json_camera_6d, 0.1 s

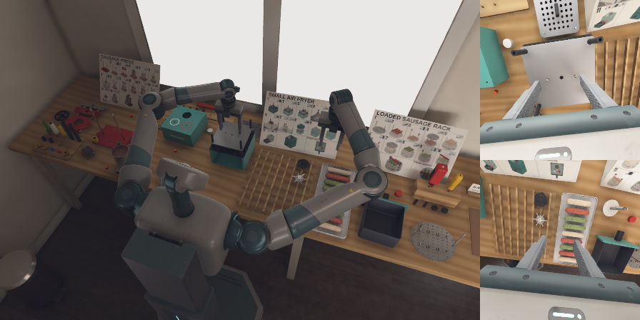R 389 -66 1479, 4 62 78, 94 24 -24, 62. L -47 -156 1720, 4 62 78, 94 24 -23, 90. Base. Camera 1446, -4 -62 -78
{"right": {"position": [0.389, -0.066, 1.479], "rotation": [0.339, -0.743, 0.577, 0.940, 0.243, -0.240], "gripper": 0.062}, "left": {"position": [-0.047, -0.156, 1.720], "rotation": [0.329, -0.747, 0.578, 0.944, 0.236, -0.232], "gripper": 0.090}, "base": [0.000, 0.000, 0.000]}

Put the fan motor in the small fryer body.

{"right": {"position": [0.389, -0.066, 1.478], "rotation": [0.339, -0.743, 0.577, 0.940, 0.241, -0.241], "gripper": 0.062}, "left": {"position": [-0.095, -0.177, 1.695], "rotation": [0.350, -0.740, 0.575, 0.936, 0.250, -0.247], "gripper": 0.068}, "base": [0.000, 0.000, 0.000]}
